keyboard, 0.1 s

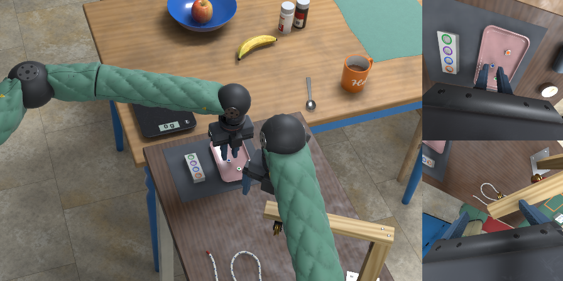R 170 1234 880, 0 100 0, 89 0 -45, 110. L 96 1480 1203, 0 100 0, 95 0 32, 19. Camera 1518, 2 76 65, 100 -3 0

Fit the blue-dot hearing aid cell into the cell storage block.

L> f6
